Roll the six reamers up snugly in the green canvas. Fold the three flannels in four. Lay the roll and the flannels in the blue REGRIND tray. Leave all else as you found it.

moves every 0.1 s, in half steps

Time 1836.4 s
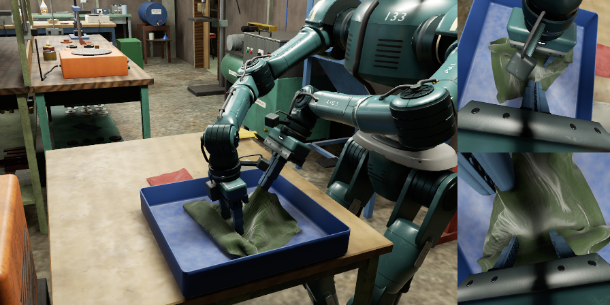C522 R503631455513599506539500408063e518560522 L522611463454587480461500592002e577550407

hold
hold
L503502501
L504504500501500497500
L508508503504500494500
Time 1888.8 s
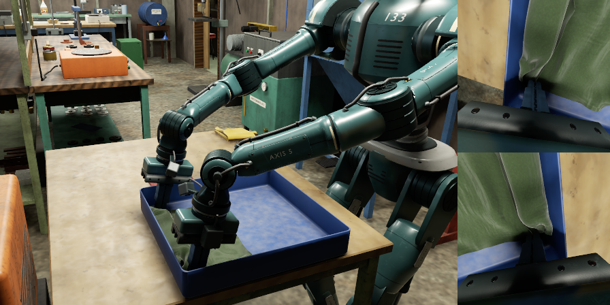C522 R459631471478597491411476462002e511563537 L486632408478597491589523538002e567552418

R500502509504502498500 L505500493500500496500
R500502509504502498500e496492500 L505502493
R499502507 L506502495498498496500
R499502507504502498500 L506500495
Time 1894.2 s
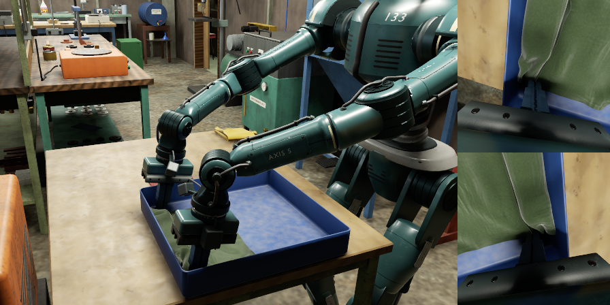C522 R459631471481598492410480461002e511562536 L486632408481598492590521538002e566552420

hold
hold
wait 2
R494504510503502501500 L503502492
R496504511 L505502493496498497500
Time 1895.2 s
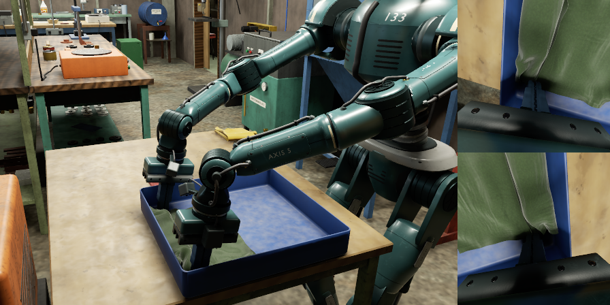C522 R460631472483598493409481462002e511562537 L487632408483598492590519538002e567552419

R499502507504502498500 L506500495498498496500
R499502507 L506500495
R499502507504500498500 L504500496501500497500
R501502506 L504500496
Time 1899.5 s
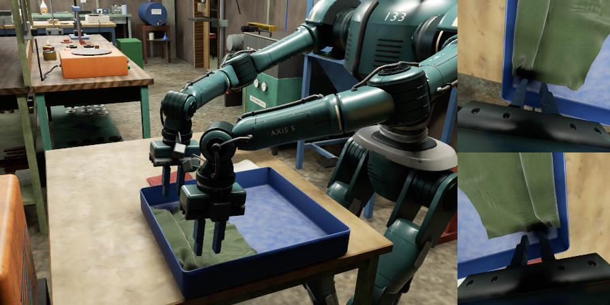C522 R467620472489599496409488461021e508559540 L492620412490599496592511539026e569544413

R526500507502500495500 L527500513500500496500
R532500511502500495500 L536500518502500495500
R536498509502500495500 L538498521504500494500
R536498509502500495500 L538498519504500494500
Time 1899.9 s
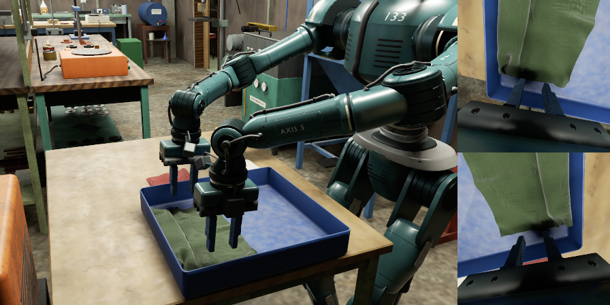C522 R474620474493600497408493461036e508560543 L500620417494600498592507539036e573543409

R536500509504500494500 L539500521501500493500
R536504509504500494500e497502513 L539504521501500493500
R535506507503500492500 L538508521504500494500
R531508504 L535510521504500494500e510496488
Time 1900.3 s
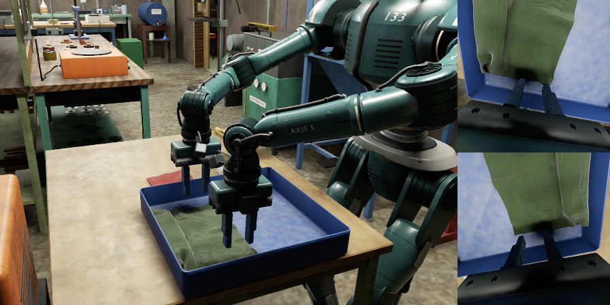C522 R481621476498600500408498461036e507561546 L508621421498600499592502539036e577542405

R528510502502498495500 L532512520502500495500
R517508503 L521508514501500497500
R509504500501500497500 L510504506
L503502501502500499500
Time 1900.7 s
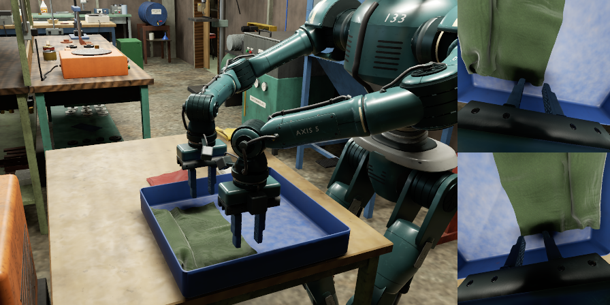C522 R485622476500600500408500460036e508563547 L512623424500600500592500539036e578542403

R502502499
L500500500
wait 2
R501502502
R503502501 L503502501
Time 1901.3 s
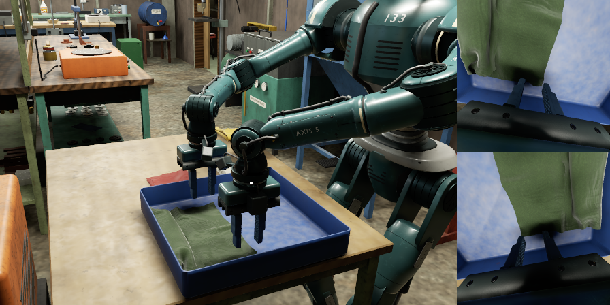C522 R485622476500600500408500460036e508563547 L512623424500600500592499539036e578542403

R505506502 L504506500
R507508501 L505508502
R508508503 L505508502
R508506503 L505508502
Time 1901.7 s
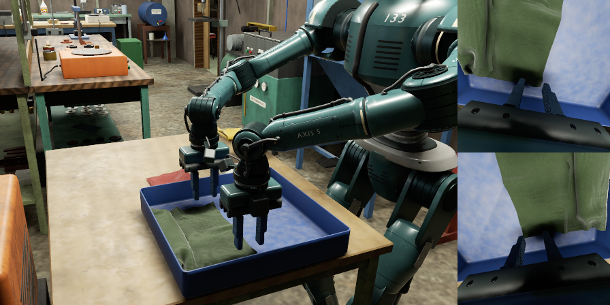C522 R486623476500600500408500460036e508564547 L513624424500600500592499539036e579543403

R508508503 L504508500
R507508501 L504508500
R507508501500502500500 L505508502
R510508502 L505508502
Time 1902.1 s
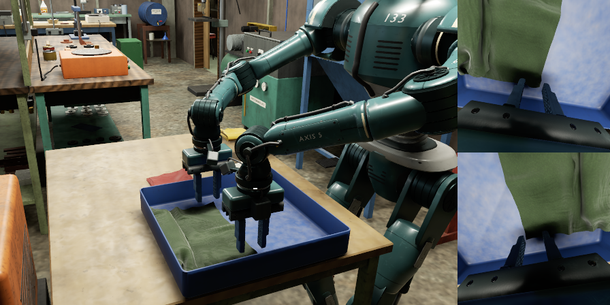C522 R488625477500600500408500460036e508566548 L514625424500600500592499539036e579543403

R510508502 L504508500
R507510501 L504510500
R505510502 L503510501
R503512501 L503510501
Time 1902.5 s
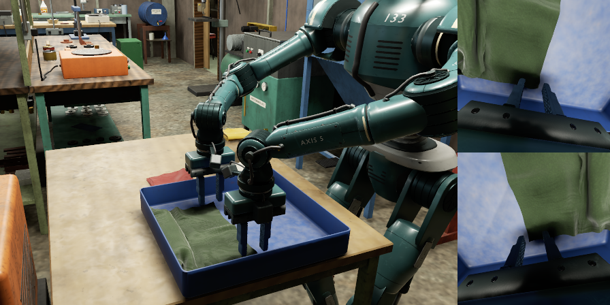C522 R490627477500600500408500461036e509567549 L515628424501600500592499539036e580544403

R500512500 L500512500
R500512500 L500512500
R500510500 L500512500
R500510500 L500512500
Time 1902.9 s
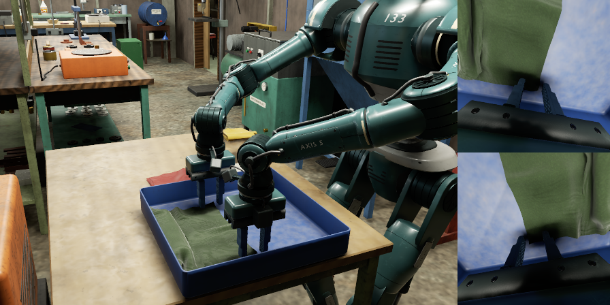C522 R490630477500600500408500461036e510568548 L515630424500600500592499539036e580546403

R500512500 L500512500
R500510500 L500508500
R500506500 L500504500
L500502500
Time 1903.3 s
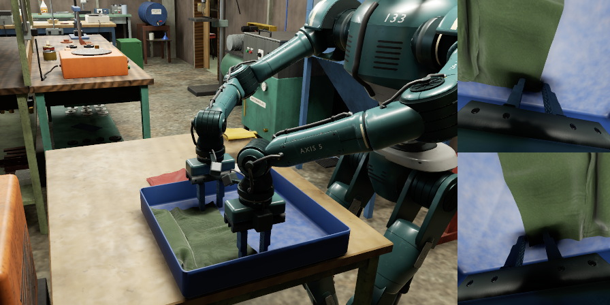C522 R490631477500600500408500461036e510568548 L515632424501600500592499539036e579547403

hold
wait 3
R500502500 L500502500
R500504500 L500504500
R500506500 L500504500
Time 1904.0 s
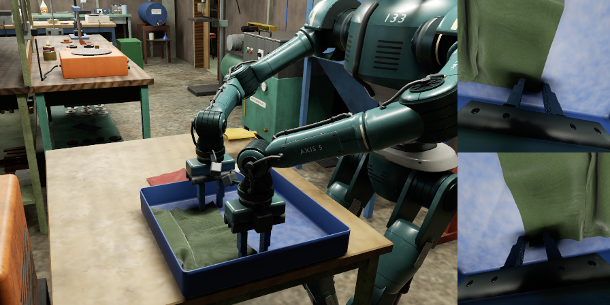C522 R490632477500600500408500461036e510568548 L515632424500600500592500539036e579547404

hold
R500506500500500500500
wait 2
R501506502500500500497 L500504500500498500497
R501504502
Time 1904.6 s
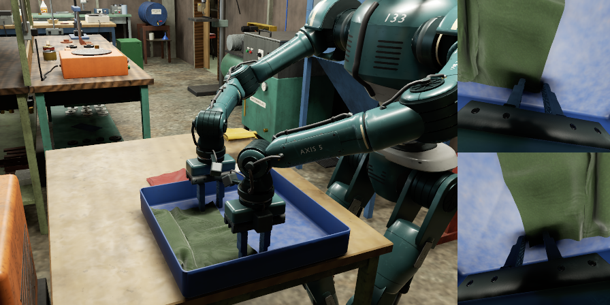C522 R490632477499600500408499461036e510569548 L515632424500600500592500539035e579547404

L500502500500500500497
R501504502501500497497
L502504499500500500497
R500504500501500497497
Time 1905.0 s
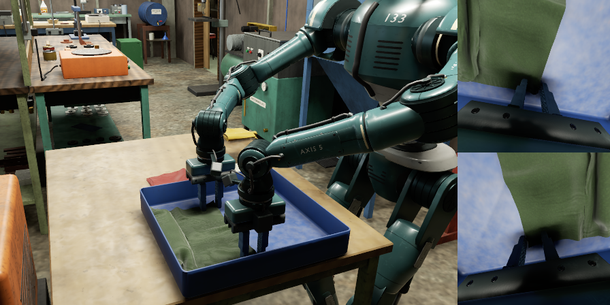C522 R490632477499600500408499461030e510569549 L515632424499600500592501540027e580547403

L502502499501500497497
R501504502500500500497
L500504500500500500497
R503504501500500500497
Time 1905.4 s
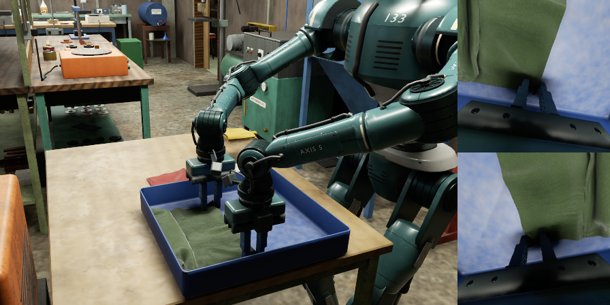C522 R490632477499600500408499461024e510569549 L515632424500600500592500540021e580547403

L501504502500500500497
R500506500502500499497
L500502500501502497497
R501506502501500497497
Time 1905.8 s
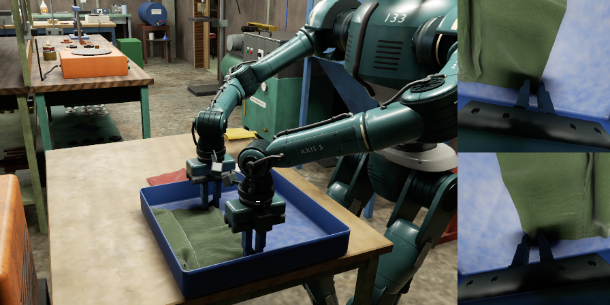C522 R490632477499600500408499461018e510569548 L515632424500600500592500539015e579547404

R501504502 L500504500500500500497
R501504502500500500497
R501504502500500500500 L502502499500500500497
R500506500500500500497
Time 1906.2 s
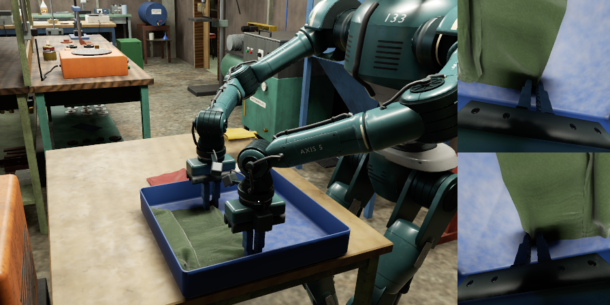C522 R490632477499600500408499461012e510569549 L515632424500600500592500539011e580547403

L500504500500500500497
R501504502501500497497
L500502500500500500497
R502504499502500499497
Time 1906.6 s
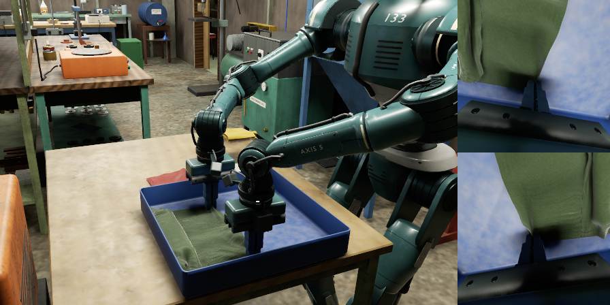C522 R490632477500600500408500461002e510569548 L515632424500600500592500539003e580547403

L500504500
R501506502500500500500
R501506502500500500507 L500502500
R501504502 L500502500501500497507
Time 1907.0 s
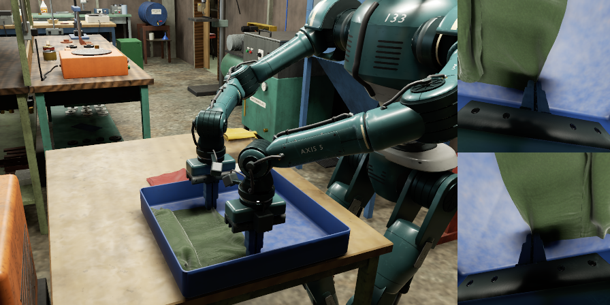C522 R490632477499600500408499461002e510569548 L515632424500600500592500539003e580547403

hold
L500504500500500500500
hold
R500506500
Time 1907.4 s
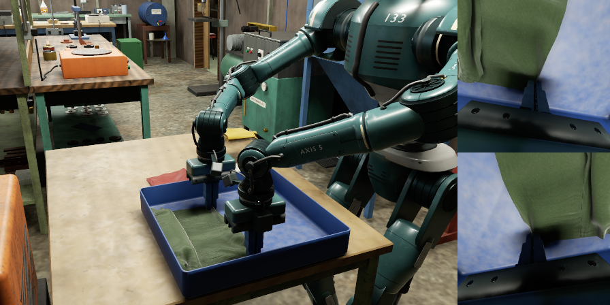C522 R490632477499600500408499461002e510569548 L515632424500600500592500539003e580547403

L500502500
hold
hold
R501504502
L500504500
hold
hold
R500506500 L500502500
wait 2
R501504502
L499504498
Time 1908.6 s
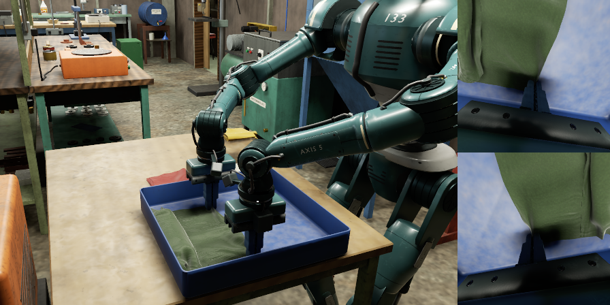C522 R490632477499600500408499461002e510569548 L515632424500600500592500539003e580547403

hold
L500502500
R500506500
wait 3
R501506502499500498504 L500502500500500500504
R501504502
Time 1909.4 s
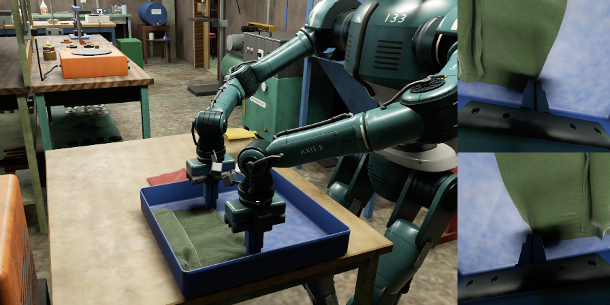C522 R490632477499600500408499461002e510569548 L515632424500600500592500539003e580547403

R504502504 L504500500
R509500504 L508498503
R513500507 L512496505
R517500507 L514496506
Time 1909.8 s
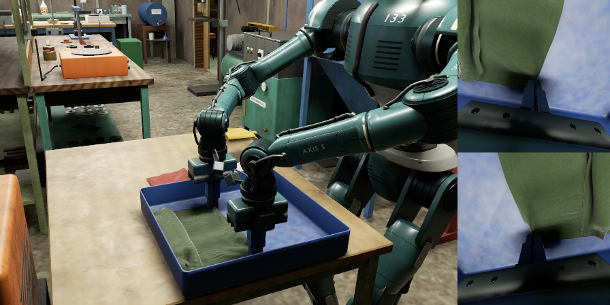C522 R491632478500600500408500461002e510569550 L517632425500600500592500539003e581547402

R518500509501500497500 L518498504
R520500508 L518500504
R520500508 L519502506
R518500509 L517502507
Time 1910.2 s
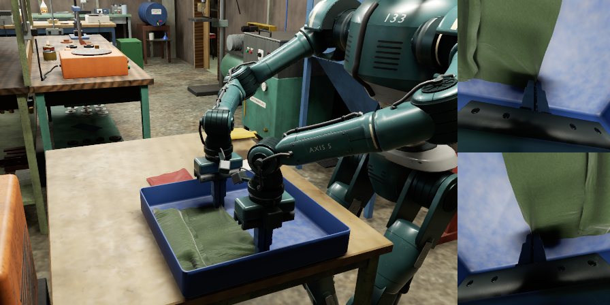C522 R495632479501600500408501461002e510570552 L520632426500600500592500539003e583546401

R518500509 L519502506
R517500507 L519500506
R514500506 L516500505
R512500505 L511500504
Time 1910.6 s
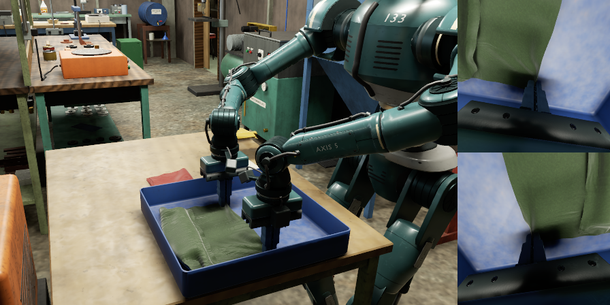C522 R498631481501600500408501461002e510571555 L524632428500600500592500539003e585546399

R509500504 L508500503
hold
R503500501
hold
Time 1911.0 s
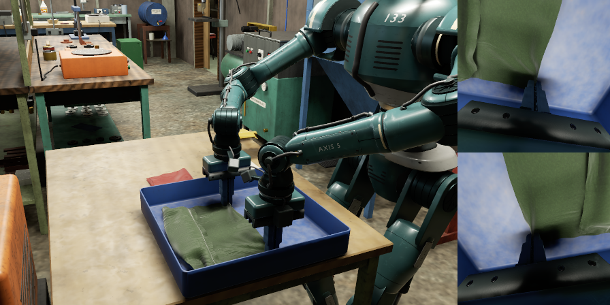C522 R500631482501600500408501461002e510571555 L525632428500600500592500539003e586546399

hold
hold
hold
hold
R500498500
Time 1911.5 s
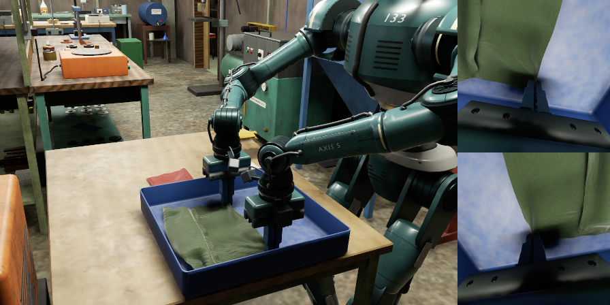C522 R500631482501600500408501461002e510571555 L525632428500600500592500539003e586546399

R500494500 L500496500
R499486498 L497488499
R497478499501500502500 L495478498
R495468498 L492470497e497482499
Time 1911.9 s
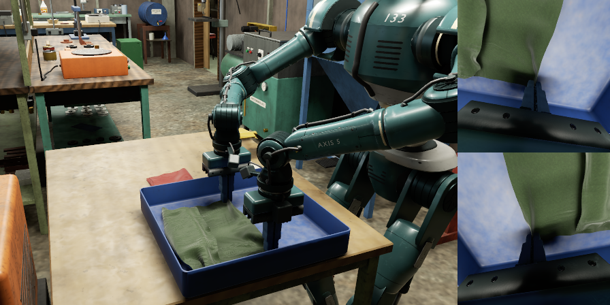C522 R499628482500600500408500461002e510570555 L524628428500600500592500539002e586545398

R492464497 L489464496e496478500
R488462495 L484464495e496480500
R485466492 L481466494e494482501
R479464490 L479464490
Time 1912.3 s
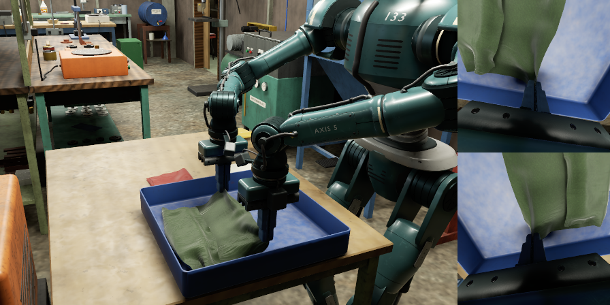C522 R496620480500600500408500461002e508567554 L521621426500600500592500539002e585541398

R478466491498500501500 L478466491
R476468492499500503500 L477468489499502503500
R473470491500502504500 L475470490
R474470488498500505500 L474470488498500505500
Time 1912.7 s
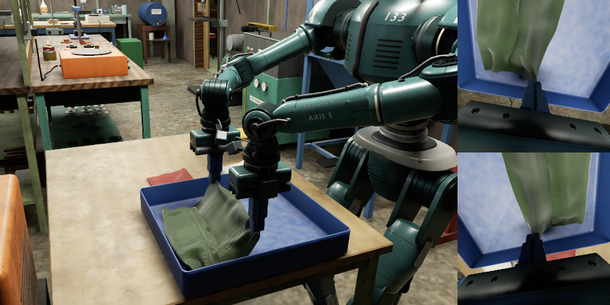C522 R491613478498600500408498461002e507563552 L516614424499600500592501539002e583538399

R474472488 L472472489
R472474489497500504500 L472474489497500504500
R471474488498500505500 L472476489498500505500
R469480487498500505500 L470478488496500506500
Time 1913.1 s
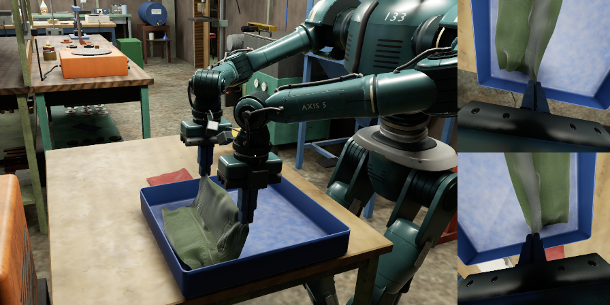C522 R486608476495600498408495461002e506559549 L510609422496600498592505539002e581536400

R469482487496500506500 L469482487496500506500
R466486486497500508500 L466488486497500508500
R466488486497500508500 L466490486497500508500
R465490484496500509500 L466490486497500508500
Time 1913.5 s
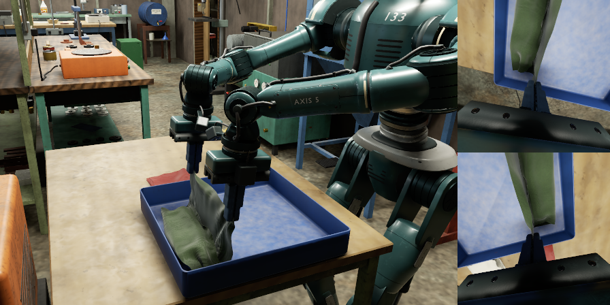C522 R479605473490599496408490461002e505557546 L503606419491599496592510538002e579535402

R464490487496500509500 L464490487497500508500
R464494487496500509500 L464496487496500509500e484496513
R466498486496500509500e498488487 L466500486496500509500e486496512
R466504486496500511500 L466504486496500511500
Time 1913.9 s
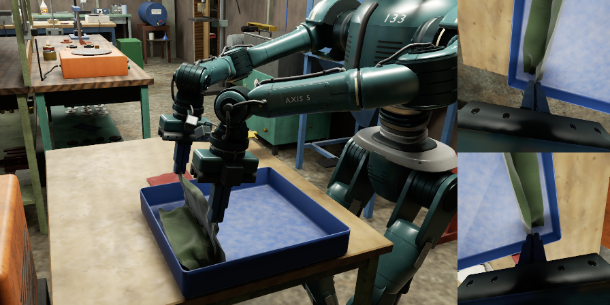C522 R471604469483598493409482462002e505555544 L495605415484598493591518538002e575535405

R466506486496500511500 L466506486496500511500
R466512486496500511500 L467512488495500512500
R466510486495500512500 L465510488495500512500
R470508488495500512500 L471510488496500509500
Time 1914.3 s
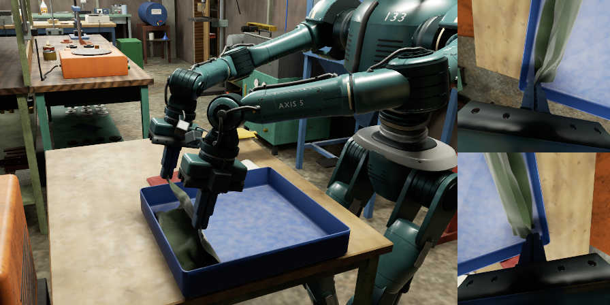C522 R463606466476596490411474462002e506554541 L488607412476597490589526537002e573537407

R478506491 L478508491497500508500
R486504494498500505500 L486504494
R492502497 L492502497499500503500
hold
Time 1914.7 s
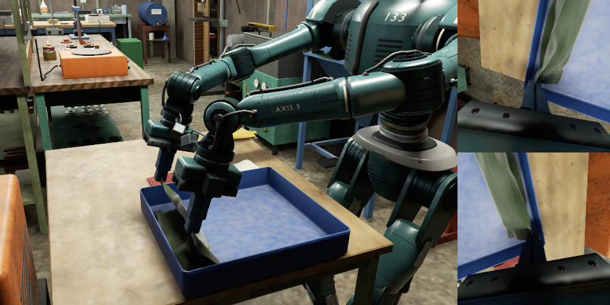C522 R461607465473596489412470463002e506554540 L485608411473596489588529537002e572538409

R500500500
hold
hold
hold
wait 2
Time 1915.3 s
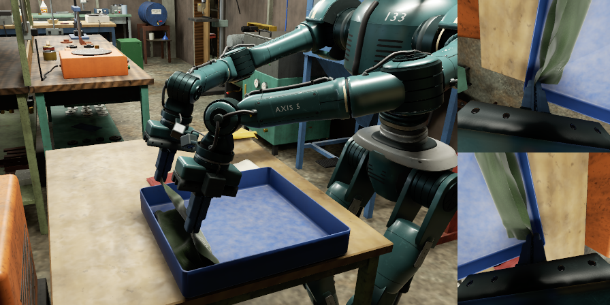C522 R461607465473596489412471463002e506554540 L485608411473596489588529537002e572538409

R498500501 L499500498
R497502499 L497502499
R495506498498500501500 L496506500499500503500
R494512496497500504500 L492510497498500505500
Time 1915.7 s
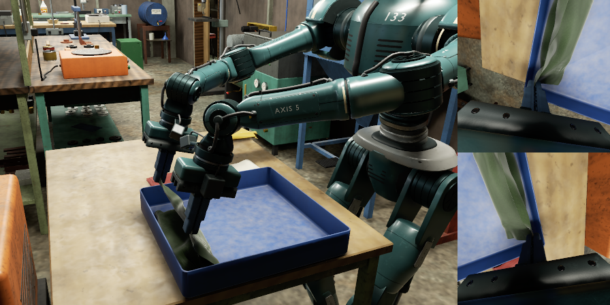C522 R460608465472595488412470463002e506554539 L484609411472595488588530537002e571539409

R491516496498500505500 L491516496498498505500
R488520495498500505500 L490518494498498505500
R489522496497500504500 L491520496
R492522497497500504500 L493522495499500503500
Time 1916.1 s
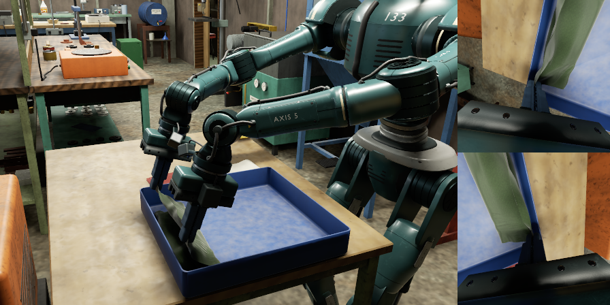C522 R458612464469594487413467463002e507556538 L482613410469594487587533537002e571541410

R496522497 L495524498
R496524497 L497526499
R497526499 L497526499
R497526499 L497524499
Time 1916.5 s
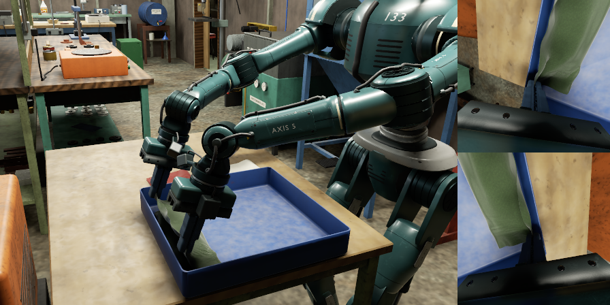C522 R457618464469594486413466463002e509558537 L482618410469594487586534537002e570544412

R500524500501500497500 L500524500
R500524500 L500524500
R502522499 L498522501501500497500
R500518500 L498518501
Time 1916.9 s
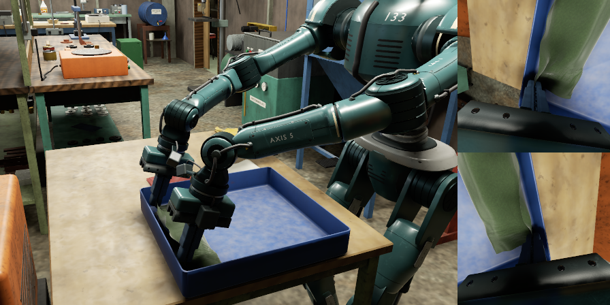C522 R457623463470594487413467463002e510560535 L481623410470595487587533537002e569547414

R500510500 L500510500
R500504500 L500504500
hold
hold
L500500500
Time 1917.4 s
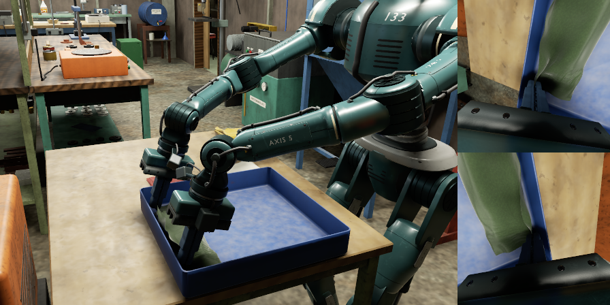C522 R457624464470594487413467463002e511560535 L481624410470594487587533537002e569548415

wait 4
R499502498 L500502500
R497504499502500499500 L500504500
R497506499 L500508500
R497508499 L499510498500502500500
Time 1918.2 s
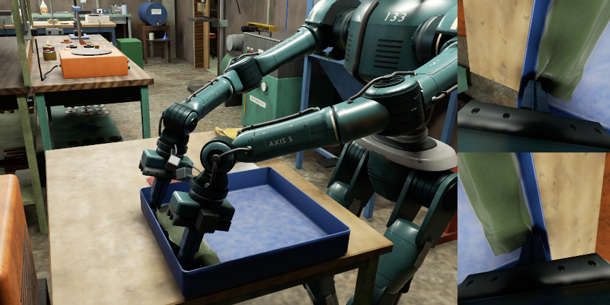C522 R457624463470595488413468463002e511560534 L481625410470594487587533537002e568549416

R500510500 L499512498
R498512501 L500512500
R498512501 L500512500
R497512499499500498500 L499512498502500499500
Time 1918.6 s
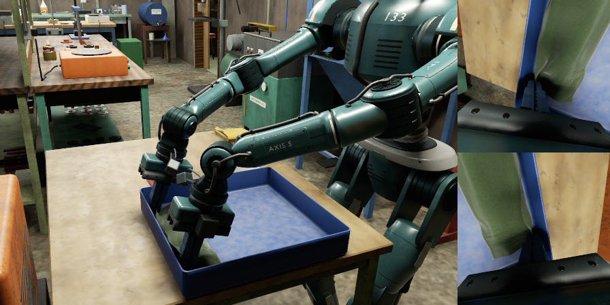C522 R457627463470595488413468463002e512561533 L481627409470595487587533537002e568550417

R498512501 L499512498
R500512500502500499500 L500512500
R500512500502500499500 L500512500499500498500
R500510500 L500510500
